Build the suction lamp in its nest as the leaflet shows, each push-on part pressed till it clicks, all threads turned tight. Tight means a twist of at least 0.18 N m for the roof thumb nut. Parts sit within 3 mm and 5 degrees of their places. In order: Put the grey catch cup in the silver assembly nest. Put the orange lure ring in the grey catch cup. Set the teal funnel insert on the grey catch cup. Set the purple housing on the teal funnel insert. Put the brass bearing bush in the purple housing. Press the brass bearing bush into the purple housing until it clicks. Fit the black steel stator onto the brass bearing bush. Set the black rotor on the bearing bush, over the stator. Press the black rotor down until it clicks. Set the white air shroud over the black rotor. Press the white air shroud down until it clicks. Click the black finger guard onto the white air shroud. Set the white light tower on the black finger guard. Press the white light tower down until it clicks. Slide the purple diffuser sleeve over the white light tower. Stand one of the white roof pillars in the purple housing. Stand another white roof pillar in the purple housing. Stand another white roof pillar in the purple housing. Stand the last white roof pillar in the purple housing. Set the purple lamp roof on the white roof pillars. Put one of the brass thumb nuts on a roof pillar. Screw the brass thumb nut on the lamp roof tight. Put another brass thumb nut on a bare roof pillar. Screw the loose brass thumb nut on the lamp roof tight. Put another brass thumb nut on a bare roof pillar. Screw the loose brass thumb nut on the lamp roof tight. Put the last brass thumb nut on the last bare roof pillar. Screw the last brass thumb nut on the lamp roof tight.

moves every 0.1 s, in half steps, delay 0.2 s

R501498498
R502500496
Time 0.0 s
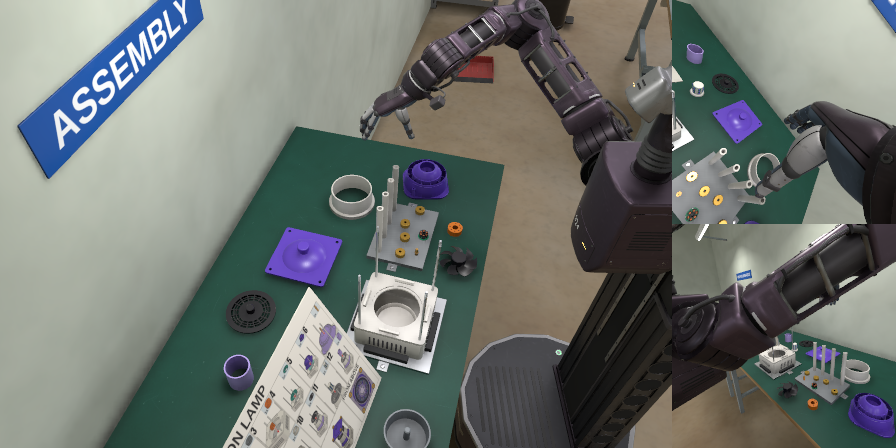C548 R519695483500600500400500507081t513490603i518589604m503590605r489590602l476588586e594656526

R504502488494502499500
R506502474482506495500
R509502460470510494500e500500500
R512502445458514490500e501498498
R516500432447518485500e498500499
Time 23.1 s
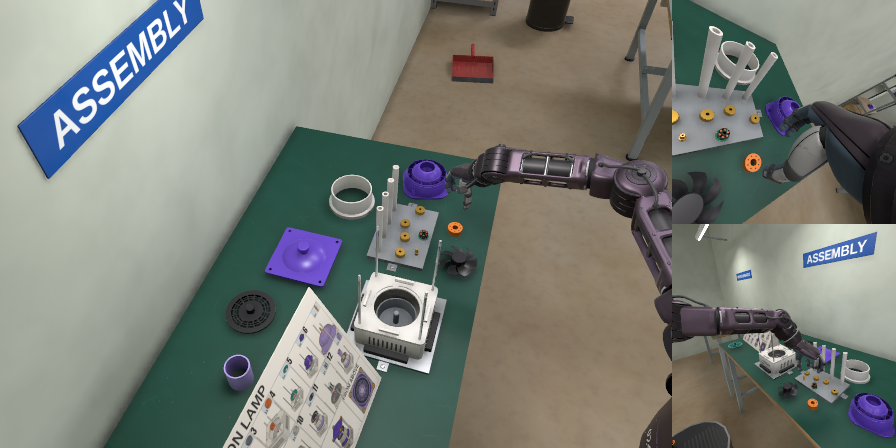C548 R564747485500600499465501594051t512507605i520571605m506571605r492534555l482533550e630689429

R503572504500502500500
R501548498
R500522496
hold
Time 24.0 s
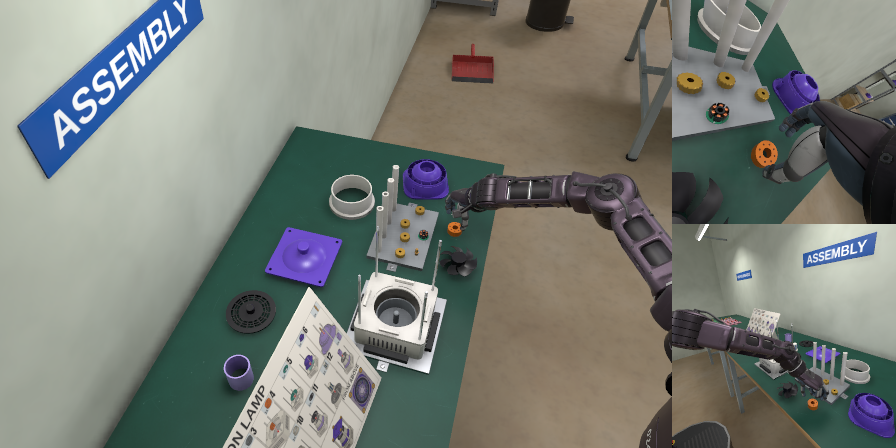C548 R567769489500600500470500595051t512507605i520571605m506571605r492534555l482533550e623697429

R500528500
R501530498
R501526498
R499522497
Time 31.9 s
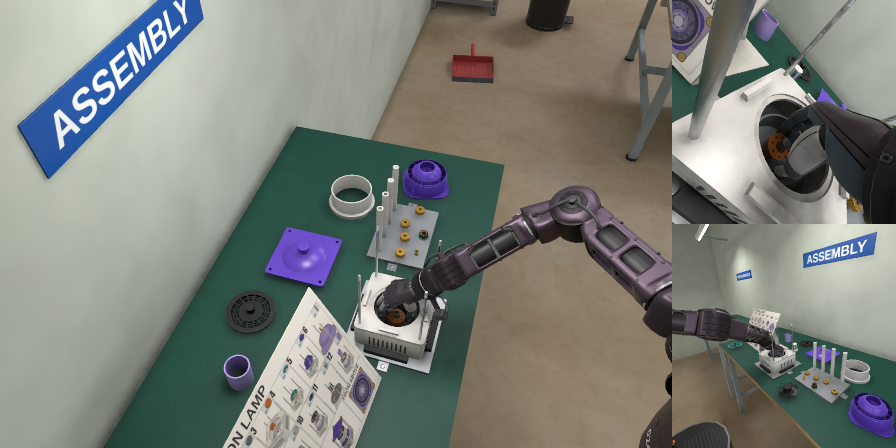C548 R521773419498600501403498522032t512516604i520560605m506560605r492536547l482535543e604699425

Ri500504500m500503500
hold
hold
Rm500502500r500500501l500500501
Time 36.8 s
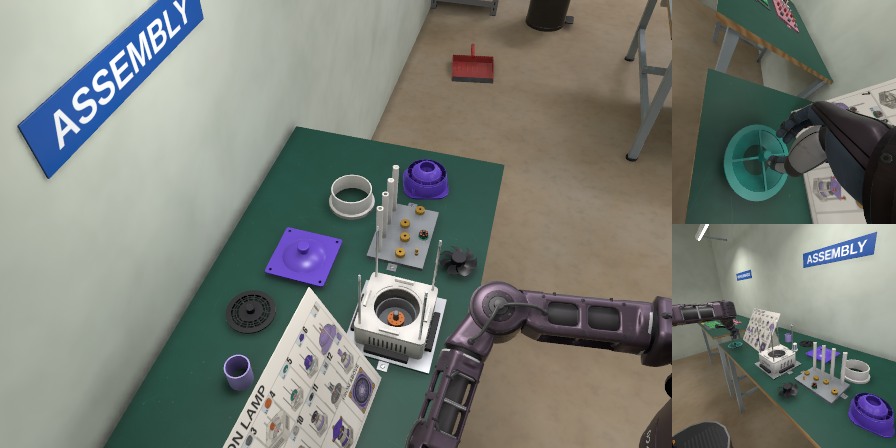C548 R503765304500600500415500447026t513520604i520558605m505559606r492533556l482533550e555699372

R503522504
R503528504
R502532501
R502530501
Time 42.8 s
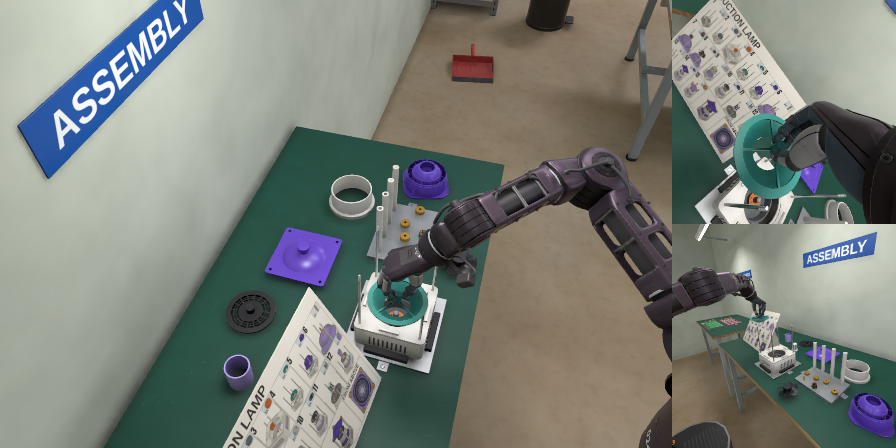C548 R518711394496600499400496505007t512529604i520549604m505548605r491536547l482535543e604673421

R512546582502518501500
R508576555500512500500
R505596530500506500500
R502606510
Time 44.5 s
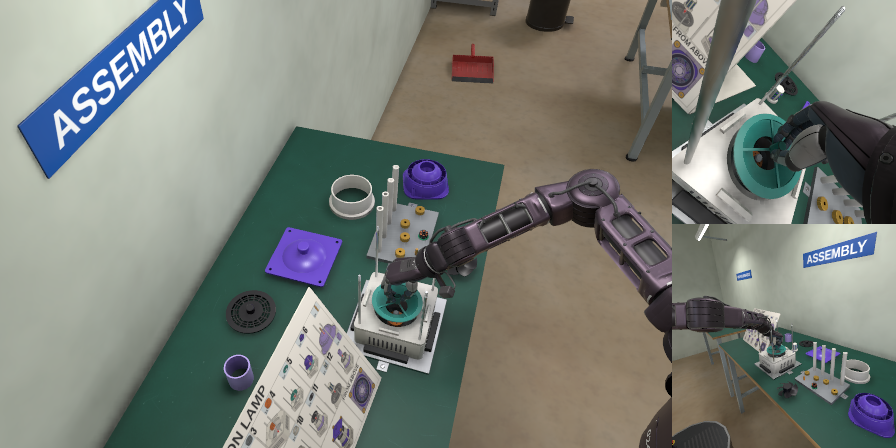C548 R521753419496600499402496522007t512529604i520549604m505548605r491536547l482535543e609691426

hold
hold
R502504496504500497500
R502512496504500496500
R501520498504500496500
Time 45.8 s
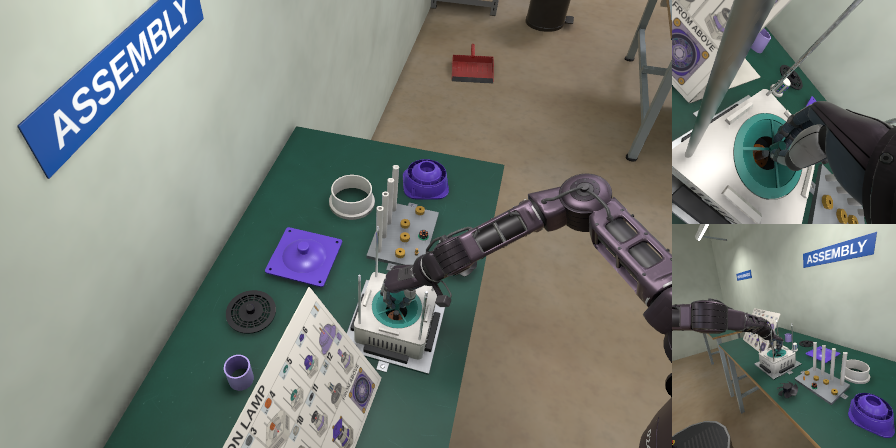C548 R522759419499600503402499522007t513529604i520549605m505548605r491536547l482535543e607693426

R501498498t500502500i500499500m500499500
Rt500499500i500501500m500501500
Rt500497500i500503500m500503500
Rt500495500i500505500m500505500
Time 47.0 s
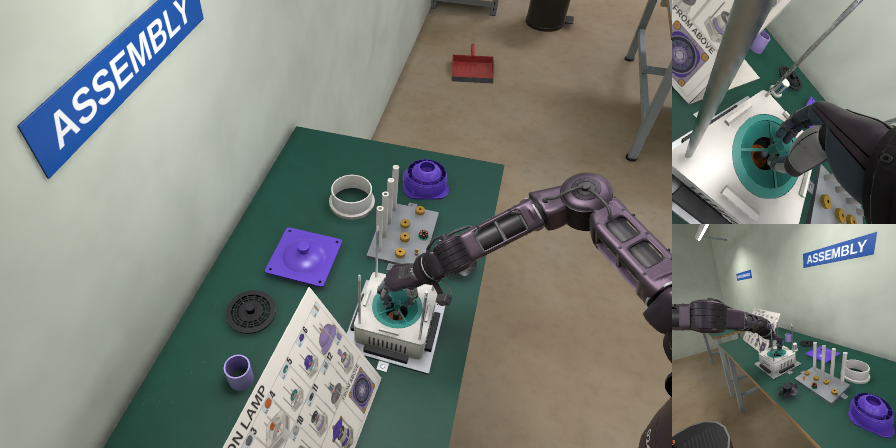C548 R522758419500600503402499522026t513520604i520559606m505558605r492535553l482533548e607692426

R502408496e515460501
R502404496r500499501
R501404498l500499501
R501404498
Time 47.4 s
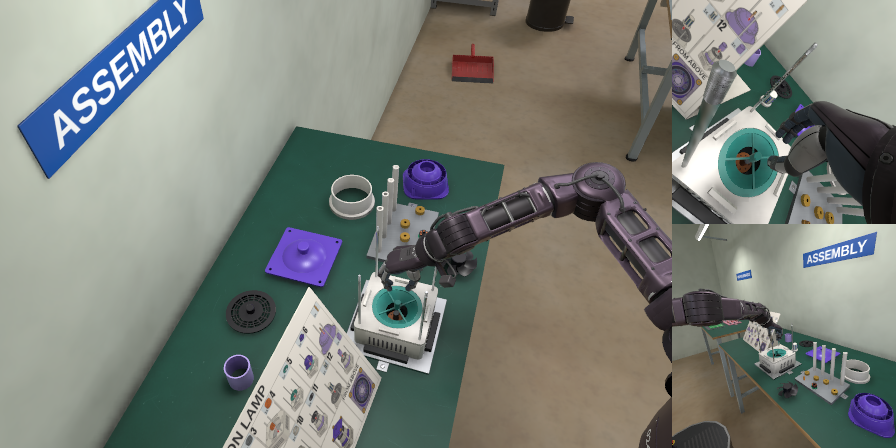C548 R522741419499600503402499522026t513520604i520558606m506558605r492535554l482533549e610686426

R499406497
R500414496
R502436496e501470494
R501460498e500480496
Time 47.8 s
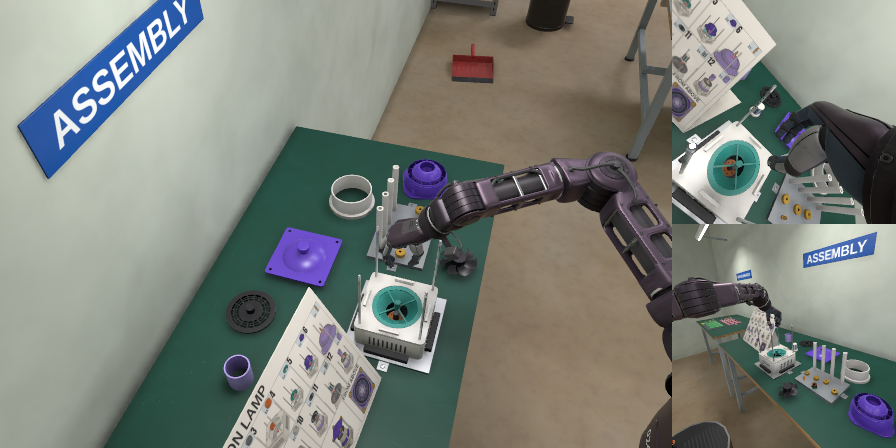C548 R522720419499600503402499522026t513520604i520558606m506558605r492534555l482532550e611679425

R499480497
hold
hold
hold
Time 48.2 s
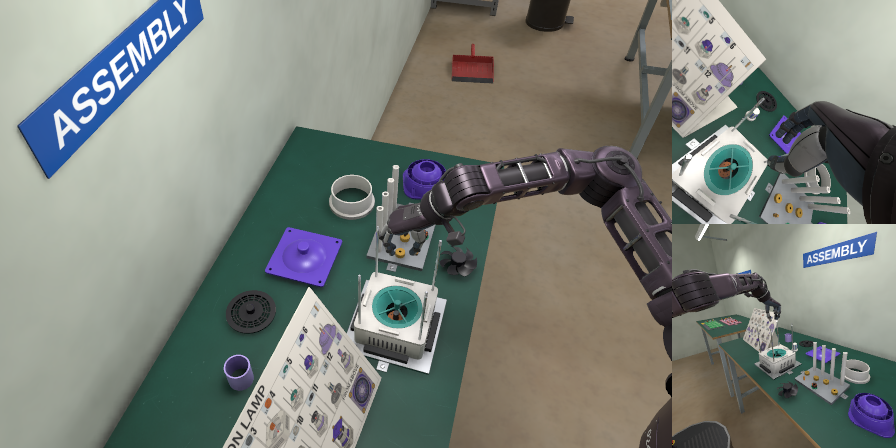C548 R522713418500600503402499522026t513520604i520558606m506558605r492534555l482532550e611675424

hold
R501498498
B502498498
B510495491
B520489481
B530483471
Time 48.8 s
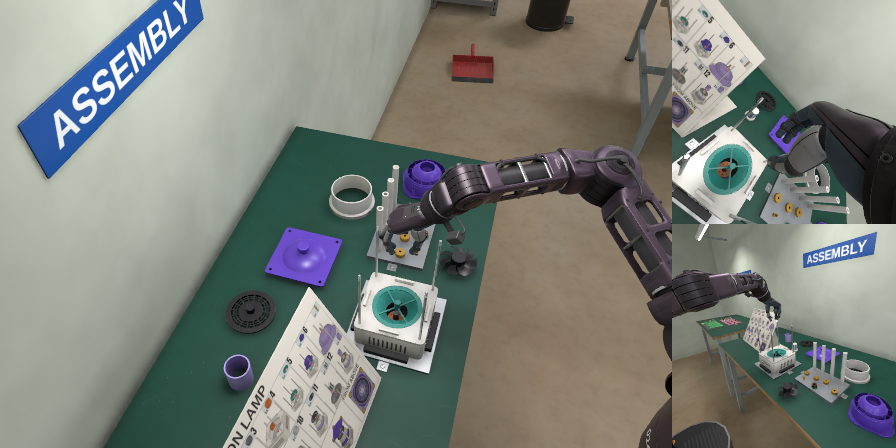C548 R522713419499600503402499522026t513520604i520558606m506558605r492534555l482532550e611675425

B539478462
B546474455
B551470450
B554468447
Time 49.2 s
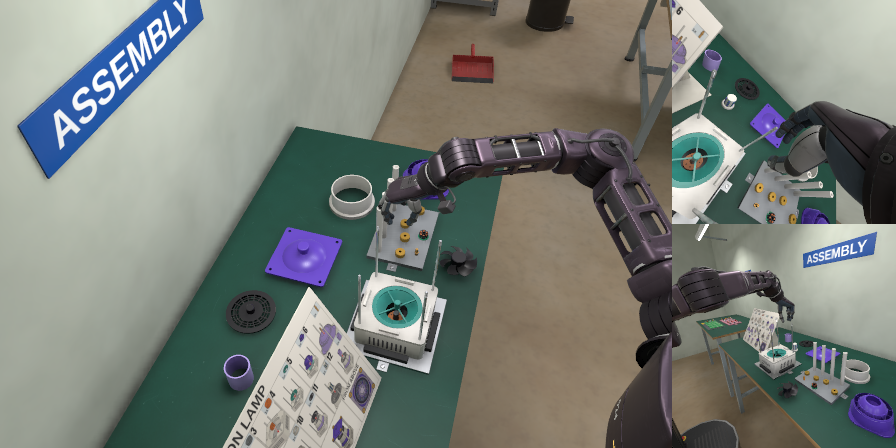C548 R523713442500600503405499531026t513520604i520558606m506558605r492534555l482532550e611675437

B556467444
B555467445
B552468448
B548471452
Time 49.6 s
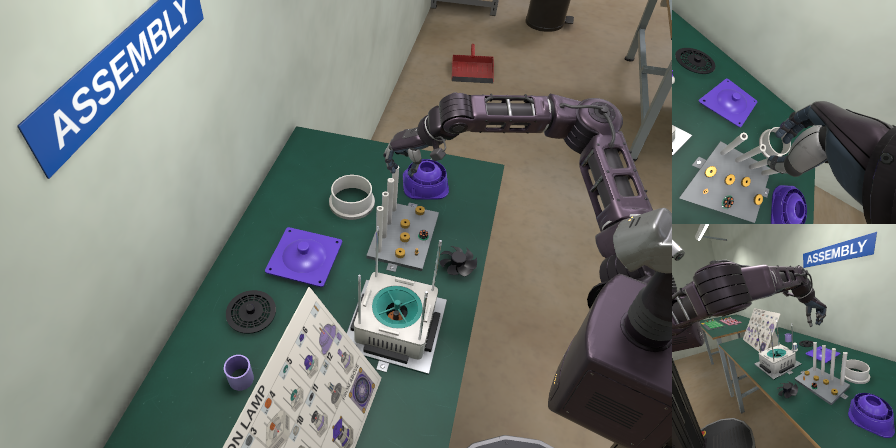C548 R528713481500600503412499547026t513520604i520558606m506558605r492534555l482532550e615675460

B542476458
R502496492 B535480466
B526485475
B515492485
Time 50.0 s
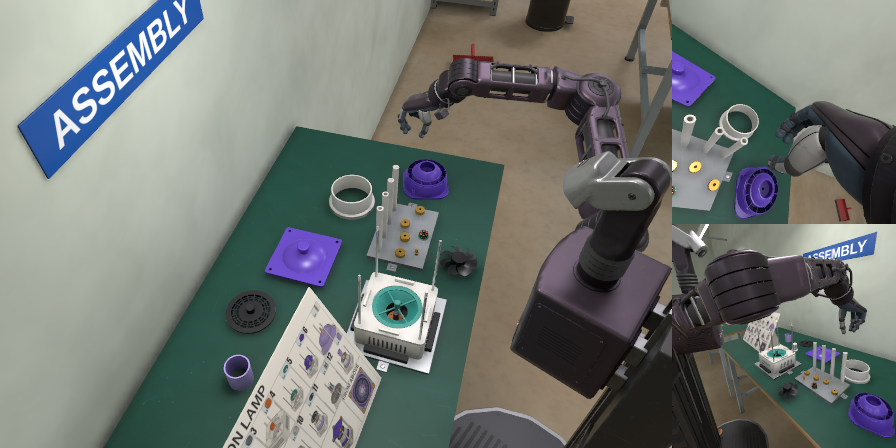C548 R539713512501600502419499558026t513520604i520558606m506558605r492534555l482532550e622675480

B506497494
hold
hold
hold
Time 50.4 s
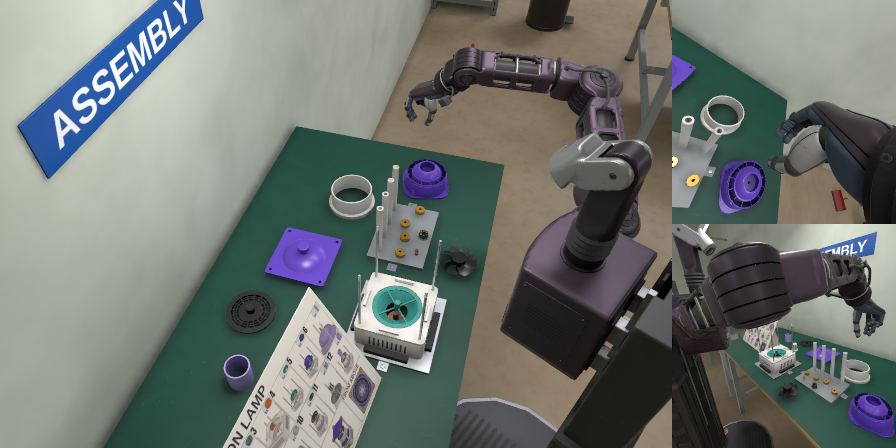C548 R542713520501600503421499562026t513520604i520558606m506558605r492534555l482532550e626675487

hold
hold
hold
Rt500499500i500501500m500501500
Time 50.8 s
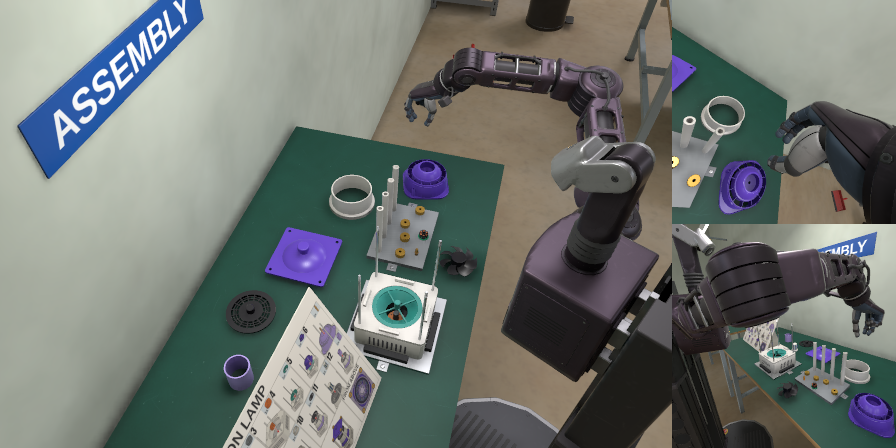C548 R542713520501600502421499562026t513520604i520558606m506558605r492534555l482532550e625675487

R500490500498504499500t500488500i500512500m500512500
R502484505496512498500
R508496520495520497500t500491500
R515516537493528496500
R519540550491532495500
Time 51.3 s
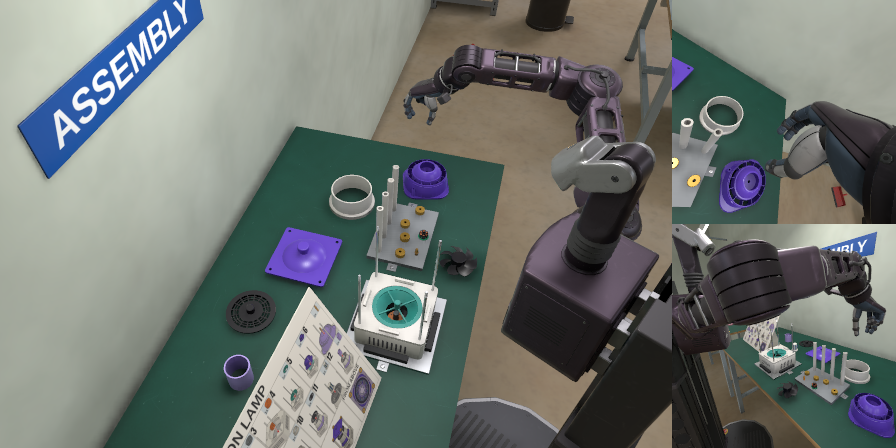C548 R543711521501600501424500565043t513512605i520567606m506567605r492534555l482532550e624674487

R522554558491534495500
R522560558491534495500
R520564553491534495500
R517568542491534495500e470520507
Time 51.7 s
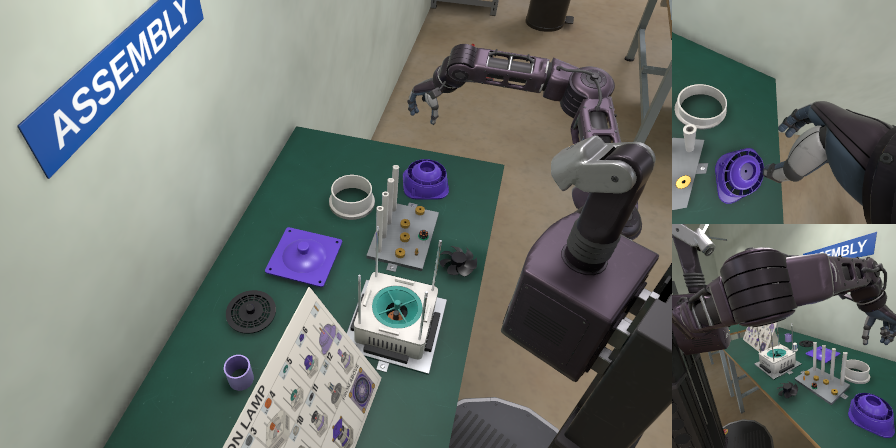C548 R547719531504600494440507580049t512508605i520570606m506570605r492534555l482532550e621677488

R515576537491534495500e468524506
R511580528491534495500e466532505
R508586520491534495500e462536505
R505588512491532495500e461536502
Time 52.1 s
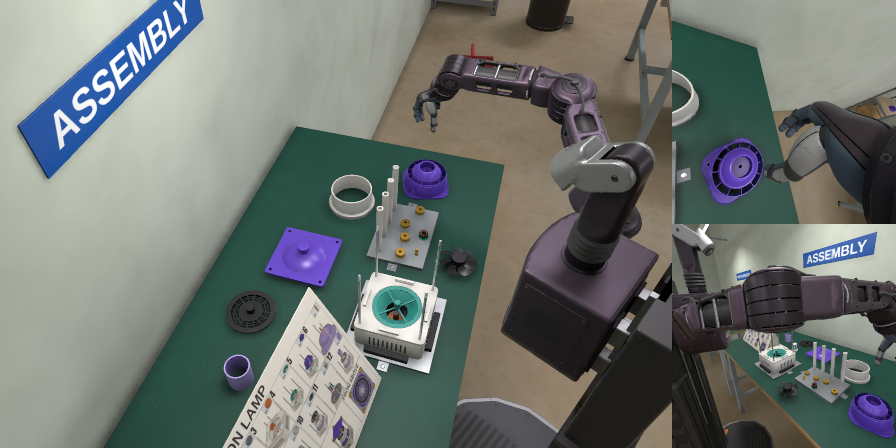C548 R551734541504599485463516591049t512508605i520570606m506570605r492534555l482532550e615682489

R504586506491530495500
R502568501495524497500
R501542498496516498500
R501520498
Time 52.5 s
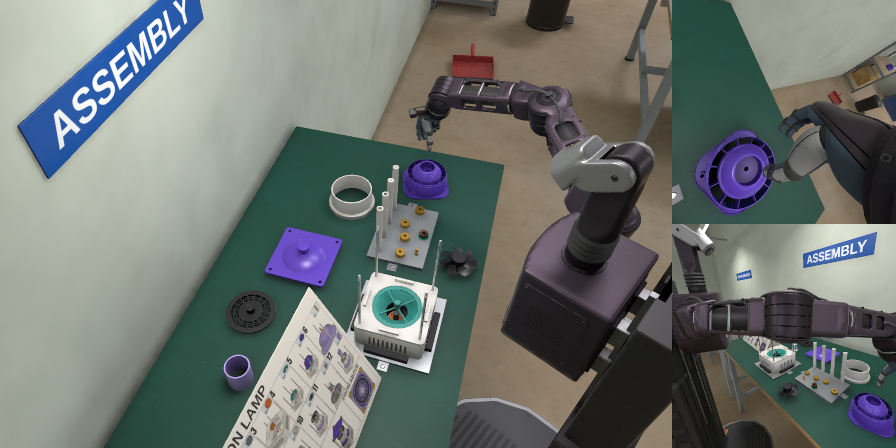C548 R552753544503597476487524596049t512508605i520570606m506570605r492534555l482532550e606690490

hold
hold
hold
hold
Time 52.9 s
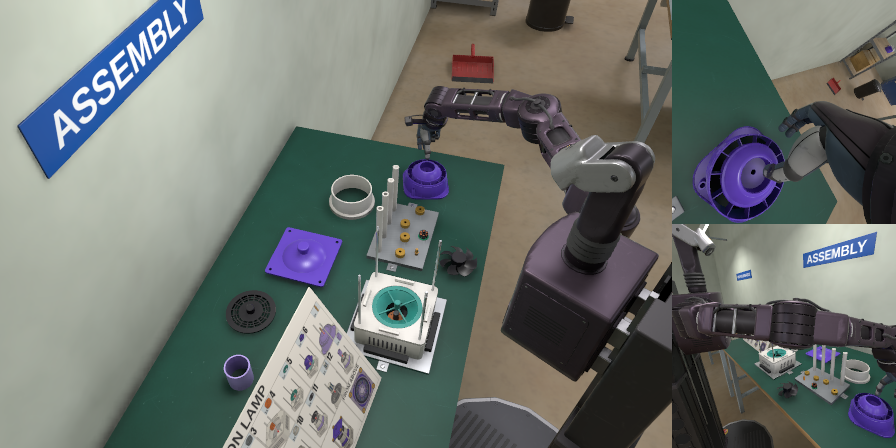C548 R552760545502597474494526596049t512508605i520570606m506570605r492534555l482532550e603693490

R503510495
R503524495
R503534495
R500536496
R500530496
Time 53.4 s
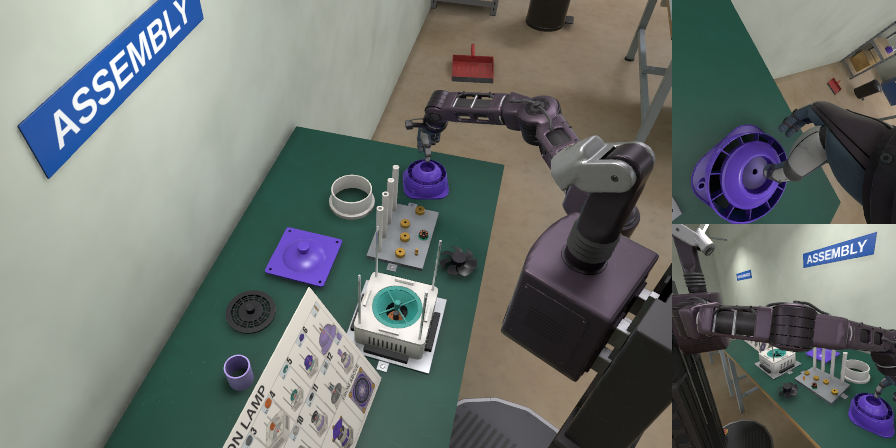C548 R553763544502597474493526596049t512508605i520570606m506570605r492534555l482532550e603695490

R502524496
R501514498
hold
hold
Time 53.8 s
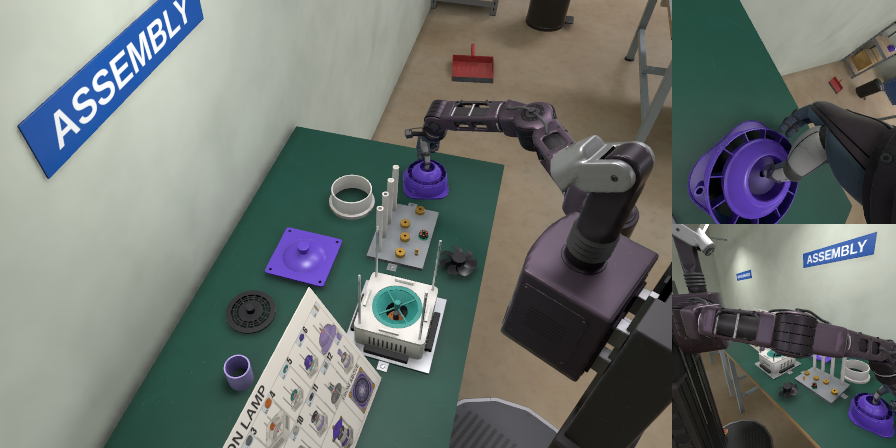C548 R553770544502597474494526596049t512508605i520570606m506570605r492534555l482532550e602698490

Rt500506500i500495500m500494500
Rt500512500i500489500m500488500
Rt500512500i500489500m500488500
Rt500511500i500487500m500488500
Rt500504499i500498499m500499499
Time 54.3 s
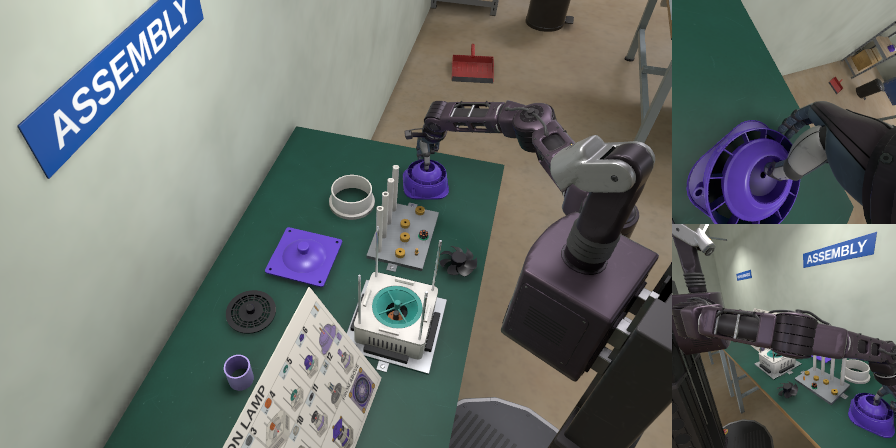C548 R553770544502597474493526596040t512513605i520565606m506565605r492534555l482532550e602699490

Rt501508498i499496498m500497498l500501499
Rt502516496i499494498m499495497r500500498l501500498
Rt502520495i499491498m499492497l501500498
Rr500500497l501500498
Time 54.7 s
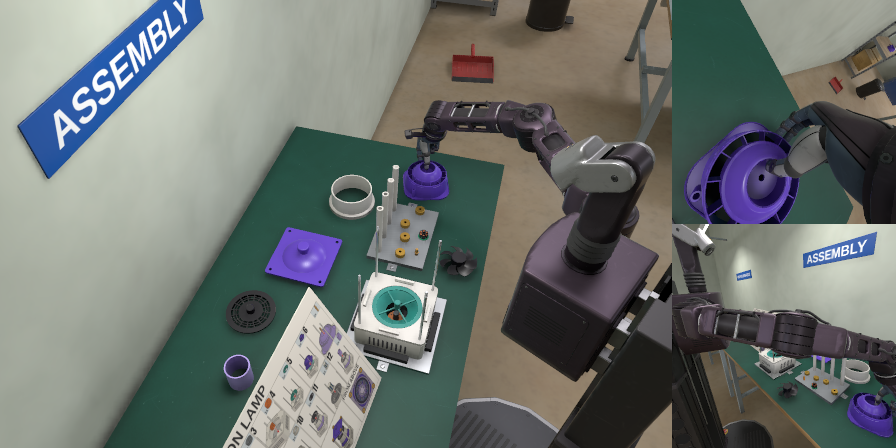C548 R553770544502597474493526596033t512515605i520561605m506561605r492534555l482533550e602699490

Ri498490498m500491497l501500498
Rr500500498l501500498
R499492497r500500498l500500498
R499484497
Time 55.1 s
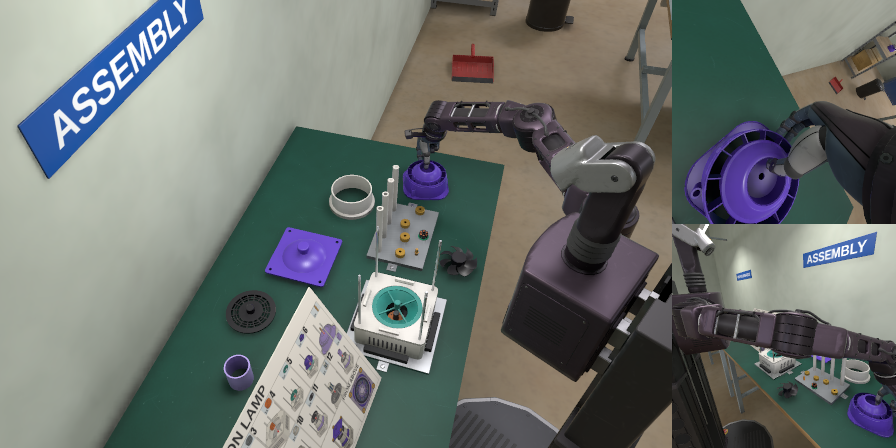C548 R553770544502597474493526596031t513517604i520561605m505560605r492534552l483533548e602699490

R499474497i499490498r500500498l500500498
R502468496
R502476496r500501498l500501498
hold
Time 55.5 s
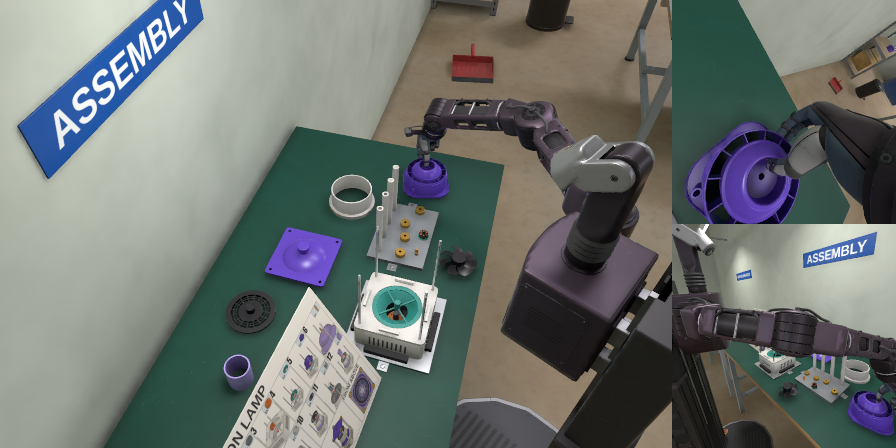C548 R552767544502597474493526596031t513517604i520561605m505560605r492533550l482533545e602697490

hold
hold
Rt501519496r500501499l500501499
hold
R500498496
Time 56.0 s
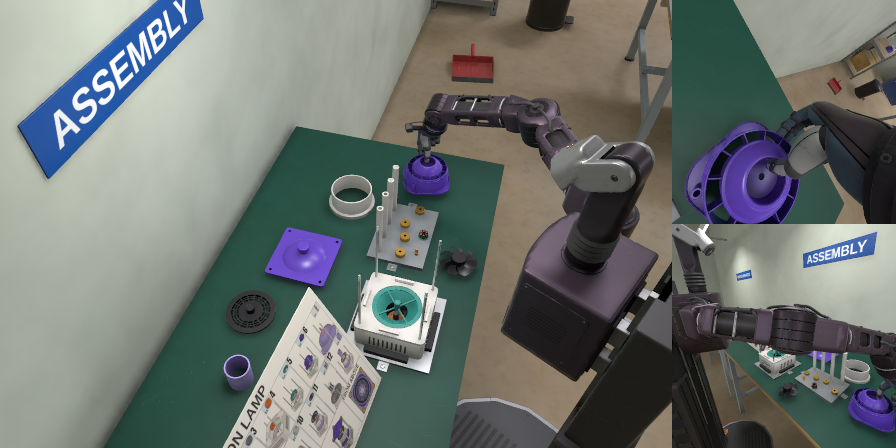C548 R553764544502597474493526596031t513517604i520561605m505560605r492534548l482534544e603696490

hold
R500498496r499501499
hold
hold
R501480498500494500500e504484502
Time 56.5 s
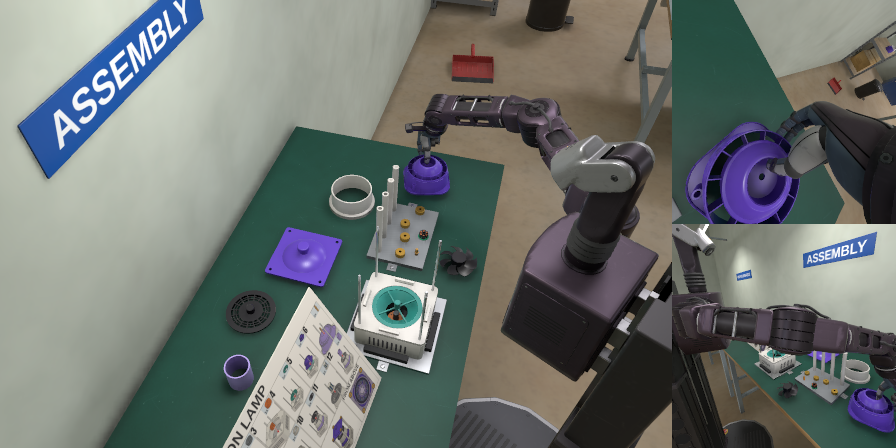C548 R553765544502597474493526596031t512517605i520561605m505560605r491536547l482535543e603696490

R501460498500488500500
R500430496500478500500
R498406495500468500500
R499392497499464502500
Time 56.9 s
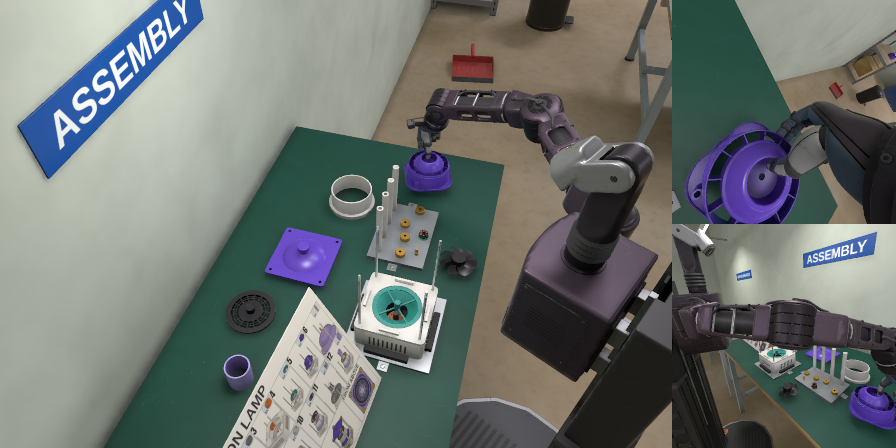C548 R553759544504597474487526596031t512517605i520561605m505560605r491536547l482535543e604693490

R497388496499462502500
R499390497500464500500
R499390497500464500500e496456494
R498390495498462499500
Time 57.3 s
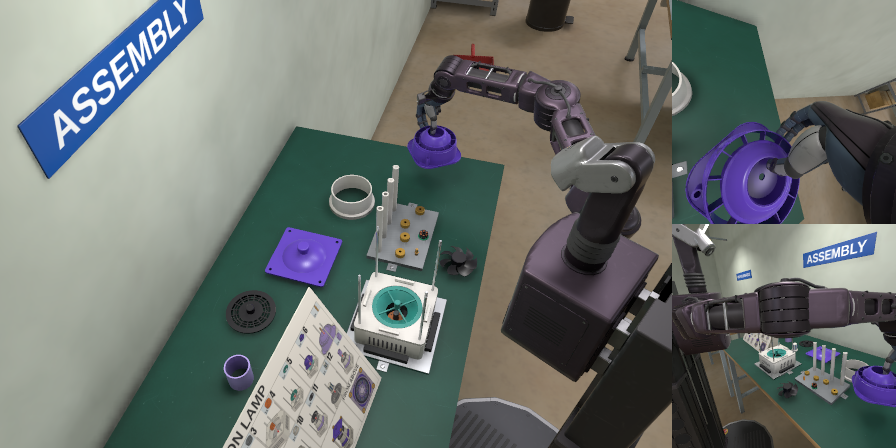C548 R553736544510597476462526589031t512517605i520561605m505560605r491536547l482535543e609685490

R497394492499462497500
R496402485500462500500e479450487
R496412478500462500500e484446483
R493424465500462500500e493454483
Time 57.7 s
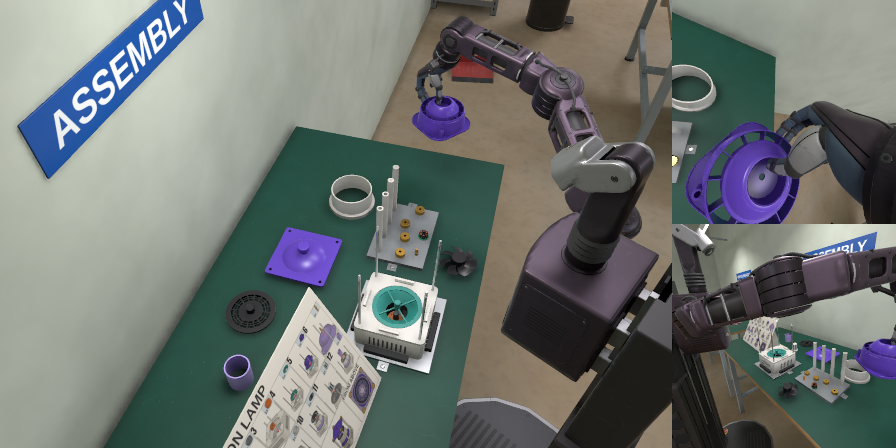C548 R552713543516596479439526575031t512517605i520561605m505560605r491536547l482535543e607676488

R491440455500462500500e503460486
R488456444500462500500e515464488
R485466436500464500500e522470488
R483478427500464500500e525474490
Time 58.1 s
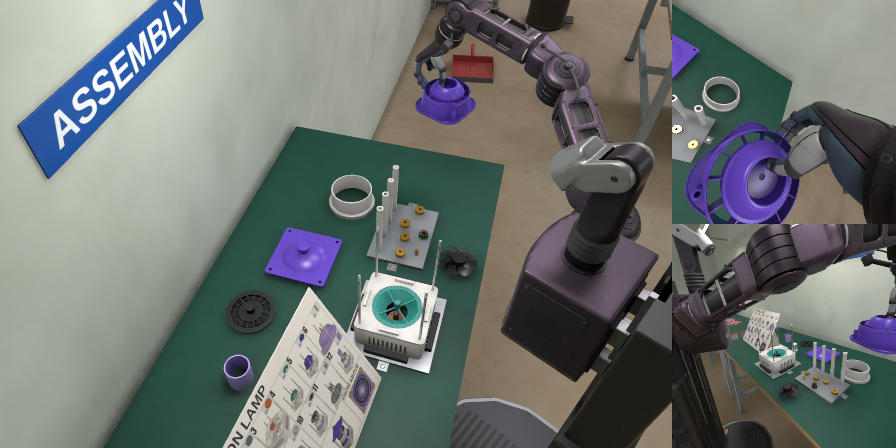C548 R551699536521597485420526554031t512517605i520561605m505560605r491536547l482535543e606665485

R481488419500464500500e528482494
R479494413498462499500e525490495
R480498411498462499500
R478500410500464500500
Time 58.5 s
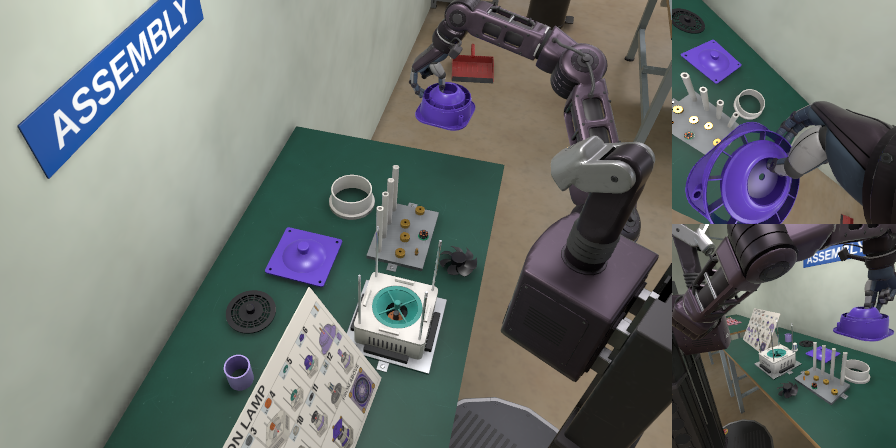C548 R547695520525597492408526530031t512517605i520561605m505560605r491536547l482535543e611660482

R479500409500464500500e510488494
R479498409498464499500e504480488
R477500408498462499500e497484492
R478500410497462501500e494490495
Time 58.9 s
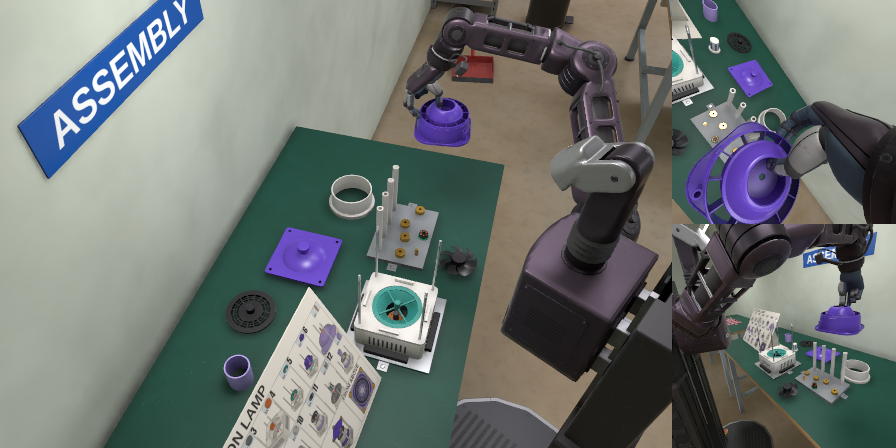C548 R542695502526596499404526504031t512517605i520561605m505560605r491536547l482535543e615658481

R479500409497462501500
R479498409500464500500
R478500410500464500500
R480500411498462499500
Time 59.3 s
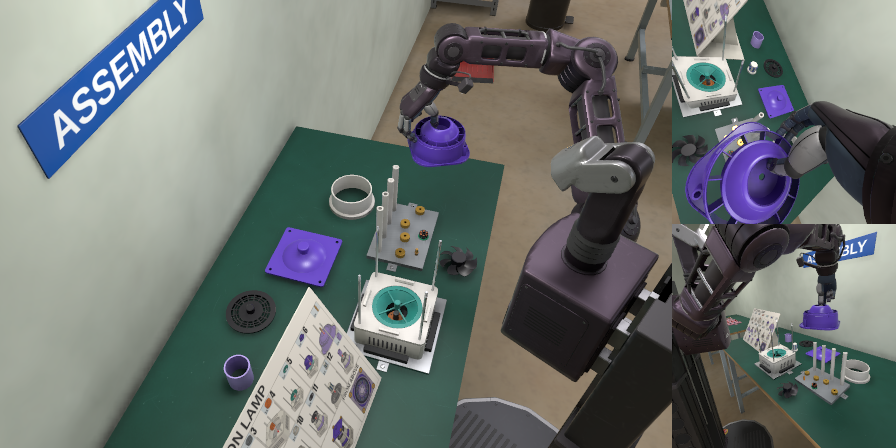C548 R538695483526597506406526476031t512517605i520561605m505560605r491536547l482535543e613655480

R481500410498462499500e471488492
R480500411500464500500e468484488
R479500409499464502500e463488488
R481500410498462499500e457492487
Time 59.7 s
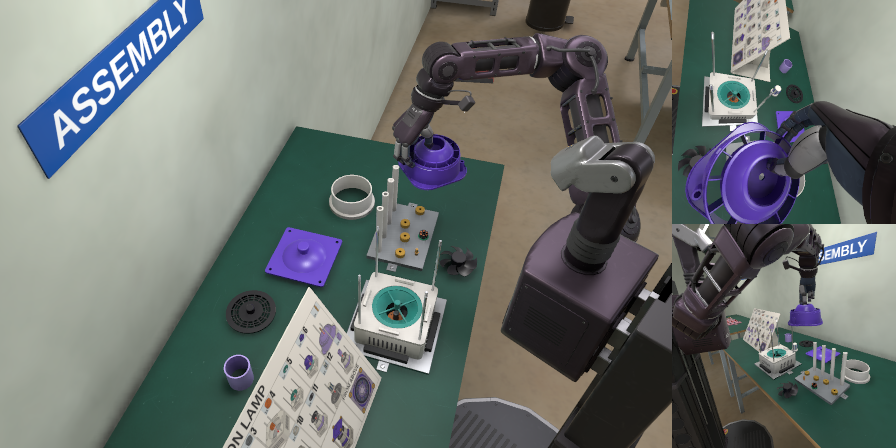C548 R533695464523596513417527451031t512517605i520561605m505560605r491536547l482535543e607653478

R480500411498462499500e454490485
R478500410500464500500
R478500410499464502500
R481500410500462500500
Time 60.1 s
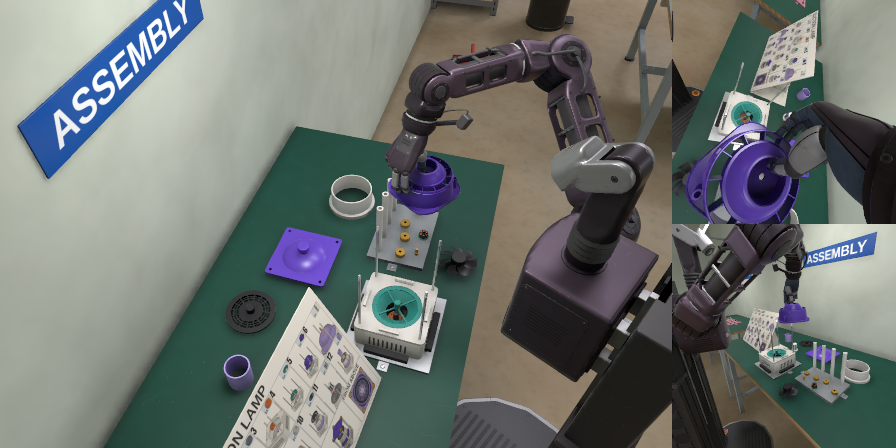C548 R528695445519596518434526430031t512517605i520561605m505560605r491536547l482535543e598650475

R482504412498464499500e443494471
R480512411498464499500
R480522411500464500500
R482544417499466502500
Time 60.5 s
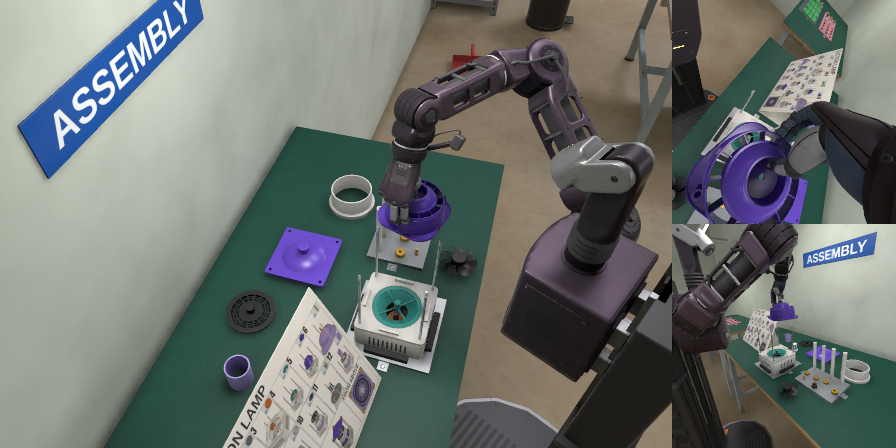C548 R524696427513597522456526414031t512517605i520561605m505560605r491536547l482535543e585648470

R485568427499470502500
R489588452500480500500
R494602472500488500500
R497608487e467546503
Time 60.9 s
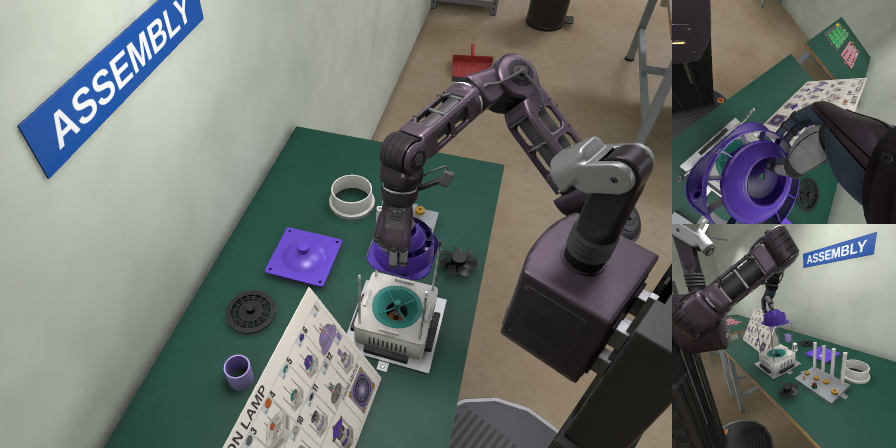C548 R520708410507597525477526406031t512517605i520561605m505560605r491536547l482535543e571652465

R500608496e472542502
R501604498e476544503
R501598498e475546501
R501576498e480536499
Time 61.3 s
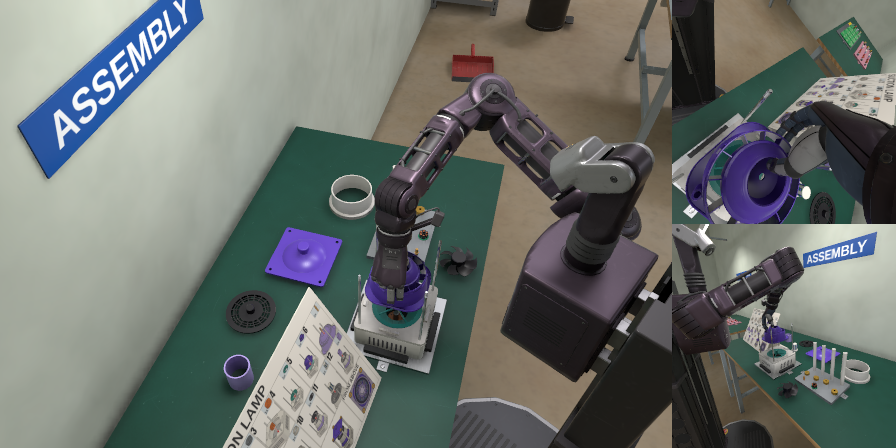C548 R519731408507597525480526405031t512517605i520561605m505560605r491536547l482535543e563662465

R501548498e487524498
R501522498e494512499
Re498502499
hold
